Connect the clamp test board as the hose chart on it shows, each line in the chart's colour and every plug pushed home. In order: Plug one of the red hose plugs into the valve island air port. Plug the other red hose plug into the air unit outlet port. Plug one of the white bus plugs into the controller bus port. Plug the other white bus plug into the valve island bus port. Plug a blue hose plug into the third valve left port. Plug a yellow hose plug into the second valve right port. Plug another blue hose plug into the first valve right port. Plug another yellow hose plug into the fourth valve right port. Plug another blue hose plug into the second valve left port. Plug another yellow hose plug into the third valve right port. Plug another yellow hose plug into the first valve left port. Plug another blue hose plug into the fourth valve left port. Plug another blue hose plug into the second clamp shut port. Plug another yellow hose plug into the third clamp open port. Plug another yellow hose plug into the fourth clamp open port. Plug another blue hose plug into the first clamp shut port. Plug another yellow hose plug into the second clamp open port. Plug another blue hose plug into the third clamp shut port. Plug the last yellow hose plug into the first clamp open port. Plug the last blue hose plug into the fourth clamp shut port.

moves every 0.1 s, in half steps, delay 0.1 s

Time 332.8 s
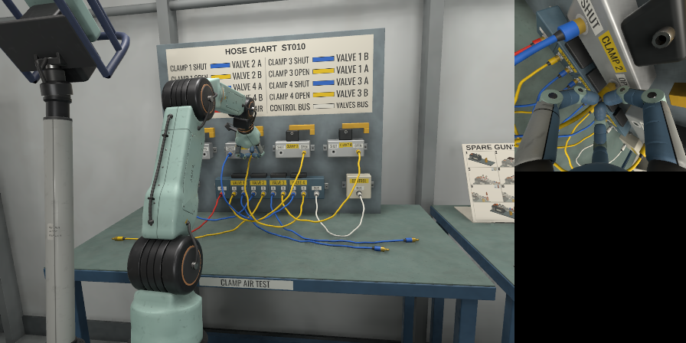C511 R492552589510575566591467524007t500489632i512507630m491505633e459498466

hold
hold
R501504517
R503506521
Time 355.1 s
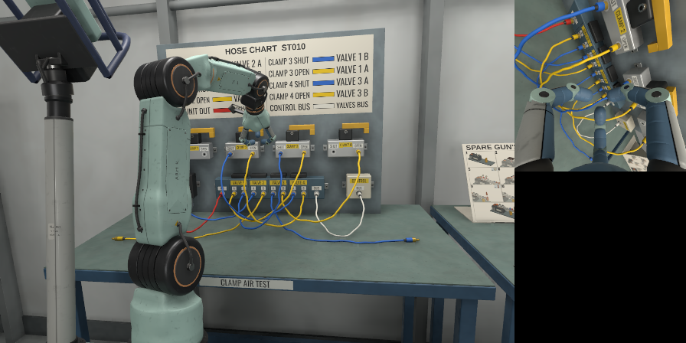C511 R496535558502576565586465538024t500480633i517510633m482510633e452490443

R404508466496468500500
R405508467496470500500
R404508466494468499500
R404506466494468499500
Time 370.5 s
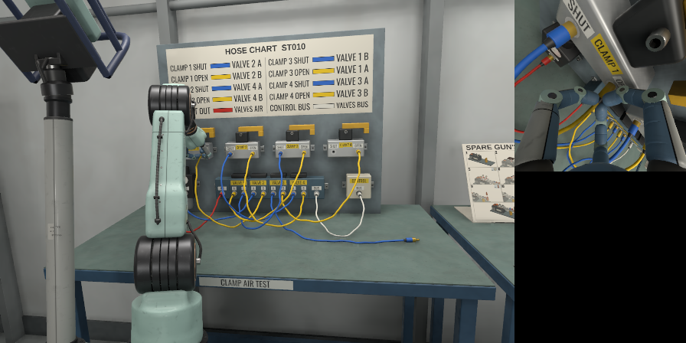C511 R443552599516574565593467515006t500489632i512506628m492506632e446501473

Rm509493494
R500500496t500507496i499499500m509492493
Rt500508495i498499499m510491492
Rt500507496i499499500m509492493
Rt500508495i498499500m510491492
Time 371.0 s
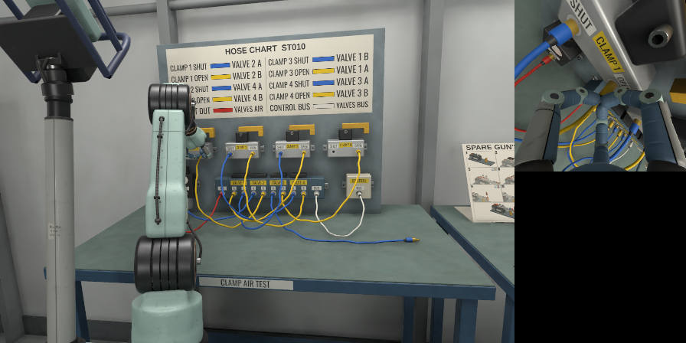C511 R443552598516574565593467515002t500491633i508505628m493507633e446501472

Rt500509494i498499499m511490491
Rt500508494i498499499
R502500501t500503496i501501501m505494494
Rt500495499i505503503m496499498
R501500498t500491501i507505505m491502500
R499500494t500491501i507505505m491502500
R496500491i507504505m492502501
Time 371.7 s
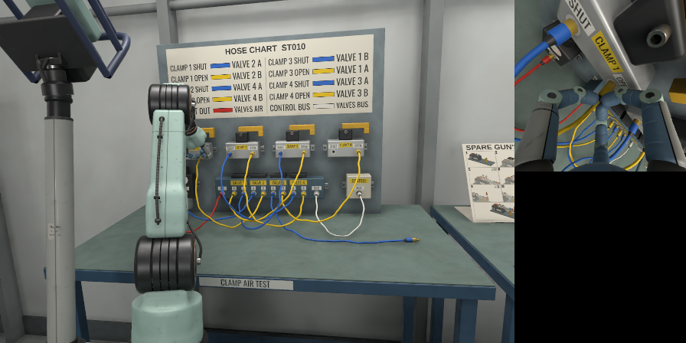C511 R443552598516574565593467515008t500487632i511506629m491507632e446501472

R497498489t500496499i508504503m495502500
R499492487i507504502
R497482482i503502500m499501500
R496466472i499500499
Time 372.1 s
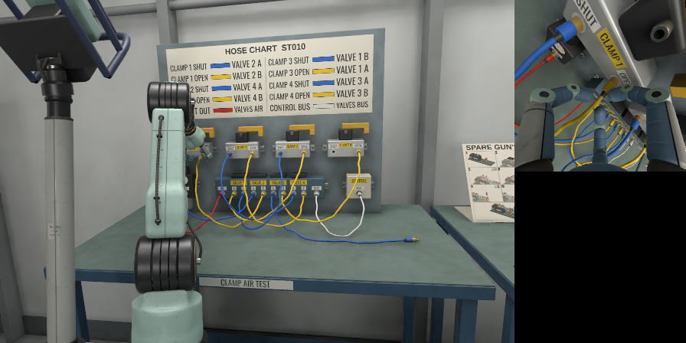C511 R443551596516574565593467515025t500480632i519511634m483509632e446499469

R494456464i498498499
R495458459
R501462453500502500500
R513458442499506502500i499500500
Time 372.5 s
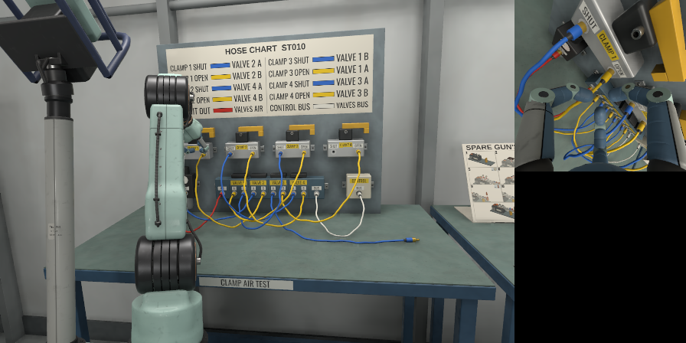C511 R442543588516574565593467515025t500480632i518510633m482510632e447496462

R532460430497512501500
R557474434496516502500
R579490445496520502500
R591500453496522502500
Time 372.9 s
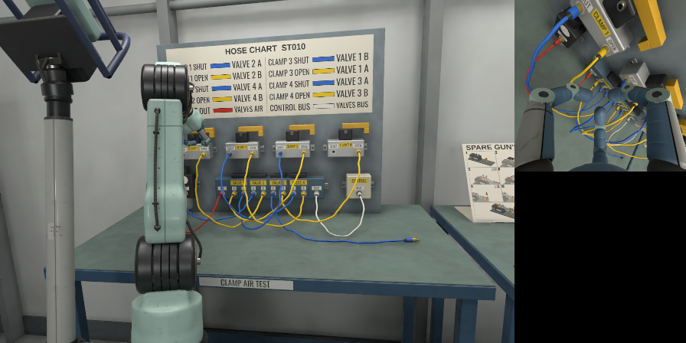C511 R448535574520575563594468508024t500480632i518510633m482510632e450491449

R594504455496522502500
R594504455496522502500
R593504457496522502500
R593506457497522501500
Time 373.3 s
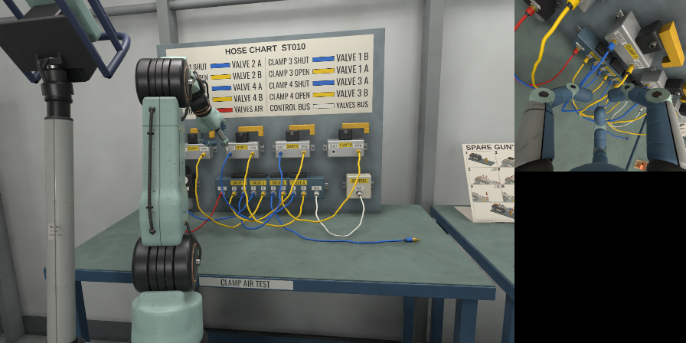C511 R469535563528577558595470493024t500480632i517510633m482510632e451489440

R596506456497522501500
R596506456497522501500
R593506457496522502500
R593506457498522503500
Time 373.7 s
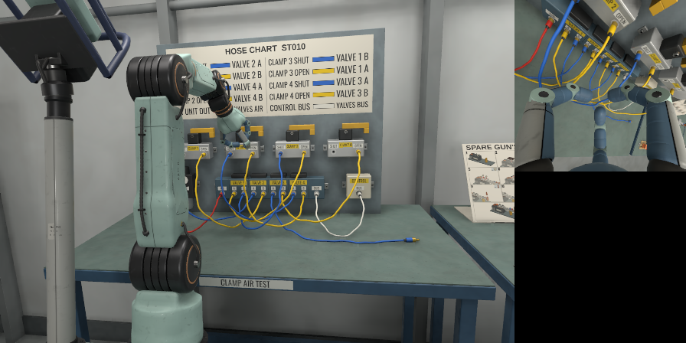C511 R489537553535578551593472478024t500480632i517510633m482510632e450488436

R596506456499522502500
R595506458497520501500
R596506456496522502500
R595508458496522502500
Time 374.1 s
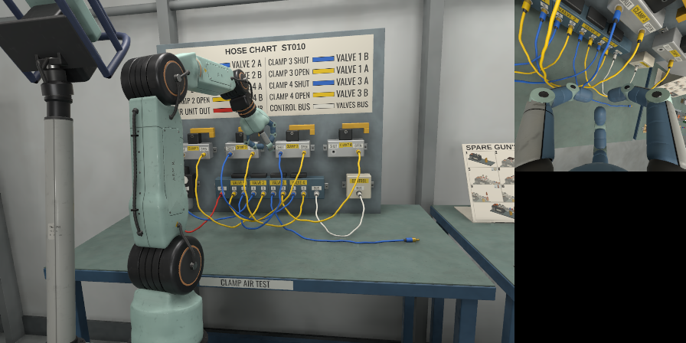C511 R510538542541580544590474465024t500480632i517510633m482510632e448488436

R595510460497522501500
R596512463497522501500
R597518466497522501500
R596522470497520501500
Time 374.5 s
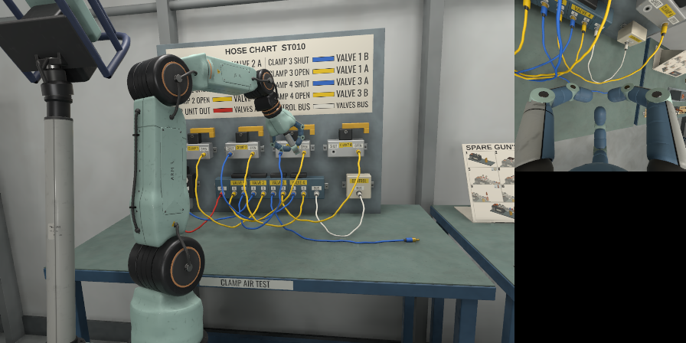C511 R531540532545582536583475451024t500480632i517510633m482510632e450489441

R597528473497522501500
R597534476497522501500
R597536480497522501500
R597538485497522501500
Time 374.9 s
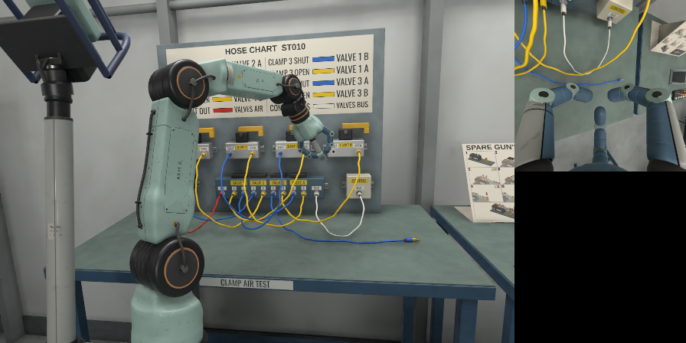C511 R552546525549583527575476439024t500480632i517510633m482510632e458492449

R596542487497520501500
R596544487497520501500
R596542487497522501500
R593542487497522501500
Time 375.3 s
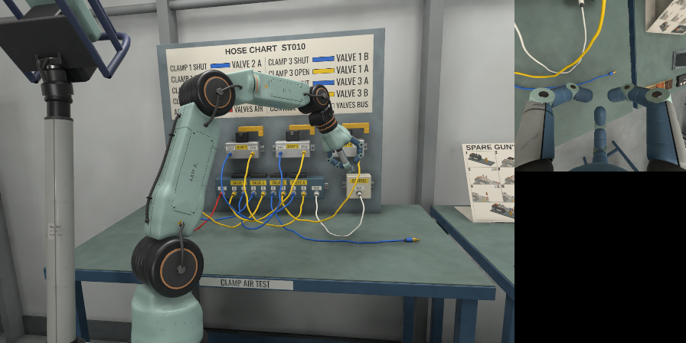C511 R573555521550585517565476428024t500480632i517510633m482510632e473497458

R593546487497520501500
R590550488499520502500
R585556489499520502500
R572570491497520501500
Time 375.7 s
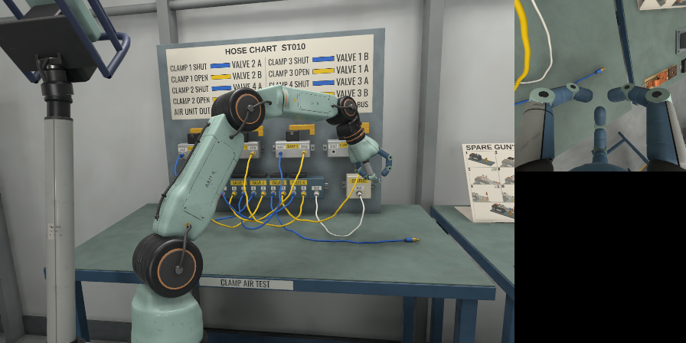C511 R593565518550586507553476419024t500480632i517510633m482510632e490508465

R558584494497518501500
R537592497500512500500
R523598498500506500500
R511600497
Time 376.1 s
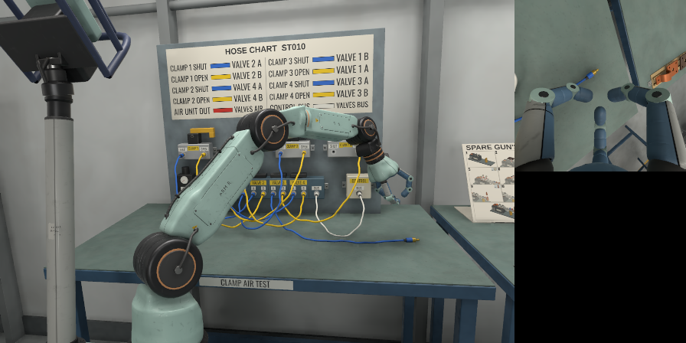C511 R606583516549587500543475413024t500480632i517510633m482510632e502520470

R507592500
R504574500501500498500
R504552500
R503534499
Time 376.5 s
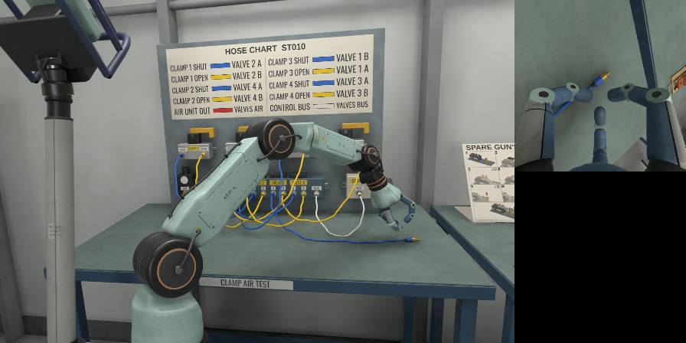C511 R608603515550587499542475413024t500480632i517510633m482510632e506525472

R503518499
R503508499
hold
R500502500
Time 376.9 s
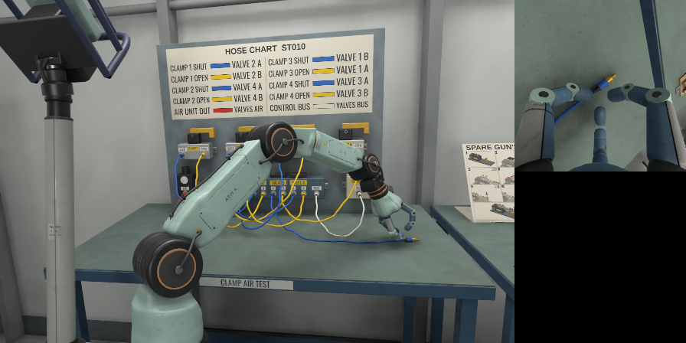C511 R609608515550587499542475413024t500480632i517510633m482510632e507527473

hold
R500500500
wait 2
R503504499
R506508501
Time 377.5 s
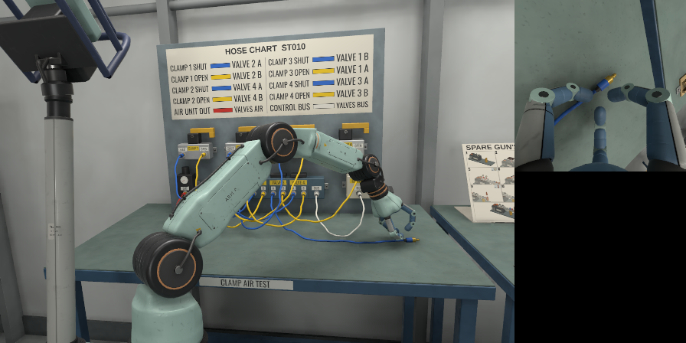C511 R609608515550587499542475413024t500480632i517510633m482510632e507527473

R506510501
R506510501
R506510501
R504510500
